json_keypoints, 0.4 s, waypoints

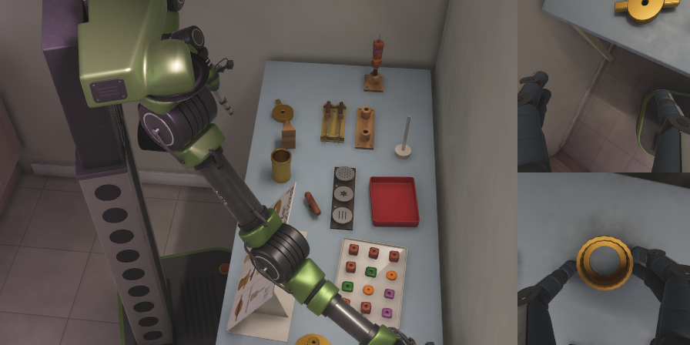R 510 -580 782, 21 -1 -98, -4 -100 0, 66, tips 0 -42 146, 12 41 147, -12 41 147. L 230 383 884, 38 31 -87, 8 -95 -30, 126, tips 0 75 145, 12 -74 147, -12 -74 147. Base. Camera 89 -1247 2409, 9 64 -76, 98 -18 -3
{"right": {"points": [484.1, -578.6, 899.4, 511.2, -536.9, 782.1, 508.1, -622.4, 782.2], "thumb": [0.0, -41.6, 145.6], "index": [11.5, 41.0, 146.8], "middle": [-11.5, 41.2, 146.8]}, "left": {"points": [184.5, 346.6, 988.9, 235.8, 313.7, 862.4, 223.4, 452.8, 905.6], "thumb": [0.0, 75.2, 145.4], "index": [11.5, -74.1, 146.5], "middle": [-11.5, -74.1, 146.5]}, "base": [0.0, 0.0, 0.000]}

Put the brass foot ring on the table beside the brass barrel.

{"right": {"points": [484.8, -578.4, 901.5, 511.0, -545.8, 784.0, 508.4, -613.6, 784.2], "thumb": [0.0, -28.2, 143.4], "index": [11.5, 30.1, 145.6], "middle": [-11.5, 30.3, 145.6]}, "left": {"points": [184.4, 346.7, 990.9, 235.8, 313.7, 864.4, 223.4, 452.8, 907.5]}, "base": [0.1, -0.2, 0.000]}
